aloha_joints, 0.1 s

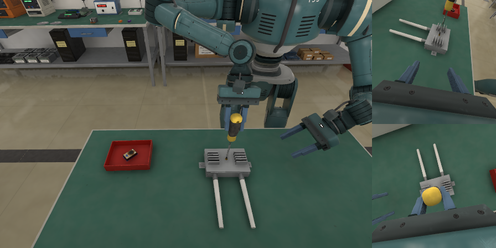R joints 100 39 -108 111 -108 67 -114, 495 -125 198, 39 7 -92, 20 -98 1, 33. L joints 14 29 -25 110 -114 67 -39, 440 71 103, 26 -74 -62, -94 -33 0, 70. Torso joints 443. Base. Camera 922 -157 591, -70 -19 -69, -25 97 -1
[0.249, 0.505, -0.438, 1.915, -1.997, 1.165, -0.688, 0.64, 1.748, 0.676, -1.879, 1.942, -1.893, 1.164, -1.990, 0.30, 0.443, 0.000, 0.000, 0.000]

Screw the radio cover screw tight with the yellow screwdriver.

[0.249, 0.505, -0.437, 1.912, -1.995, 1.166, -0.690, 0.64, 1.735, 0.601, -1.871, 1.911, -1.923, 1.279, -1.683, 0.00, 0.443, 0.000, 0.000, 0.000]
